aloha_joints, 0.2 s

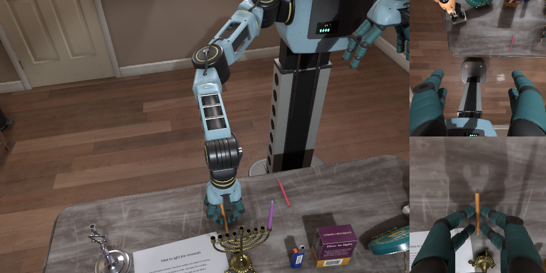R joints 65 50 -68 52 -104 83 90, 556 -459 886, 0 0 -100, 0 100 0, 8, tips 19 -12 131, 19 12 131, -19 12 131, -19 -12 131. L joints 128 -2 -100 65 -51 97 -24, 432 -67 1223, 0 0 -100, 0 -100 0, 112, tips 19 66 131, 19 -66 131, -19 -66 131, -19 66 131. Torso joints 736. Camera 1060 -533 1609, -75 6 -66, 14 99 -7
[2.238, -0.029, -1.739, 1.141, -0.891, 1.693, -0.416, 1.00, 0.019, 0.066, 0.131, 0.019, -0.066, 0.131, -0.019, -0.066, 0.131, -0.019, 0.066, 0.131, 1.143, 0.875, -1.183, 0.913, -1.820, 1.445, 1.575, 0.08, 0.019, -0.012, 0.131, 0.019, 0.012, 0.131, -0.019, 0.012, 0.131, -0.019, -0.012, 0.131, 0.736]

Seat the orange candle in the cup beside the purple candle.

[2.238, -0.029, -1.739, 1.142, -0.891, 1.692, -0.415, 1.00, 0.019, 0.066, 0.131, 0.019, -0.066, 0.131, -0.019, -0.066, 0.131, -0.019, 0.066, 0.131, 1.129, 0.862, -1.186, 0.890, -1.820, 1.424, 1.548, 0.00, 0.019, -0.007, 0.131, 0.019, 0.007, 0.131, -0.019, 0.007, 0.131, -0.019, -0.007, 0.131, 0.736]
